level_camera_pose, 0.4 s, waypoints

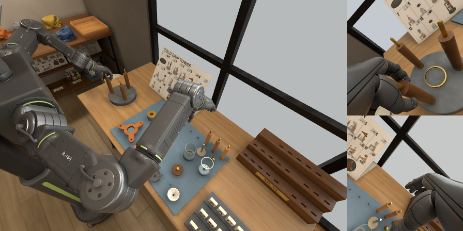R 113 484 395, 0 100 0, 74 0 67, 81, tips 13 -10 103, 18 89 104, 3 90 105, -11 90 102, -24 88 86. L -403 674 813, -1 100 -2, -69 -2 -72, 29, tips 13 -19 104, 20 -60 105, 5 -60 105, -8 -34 55, -18 -33 49. Base. Camera 820, 2 78 62, 100 -3 0
R528621349500600500574500567081t500500500i500500500m500500500r500500500l500500500 L399669453499600498431498428029t500500500i500500500m500500500r500500500l500500500 B500500500

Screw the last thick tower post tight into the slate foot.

R529621349500600500574500567081 L400668453500600500495500400029t500501500m501500500l500500501
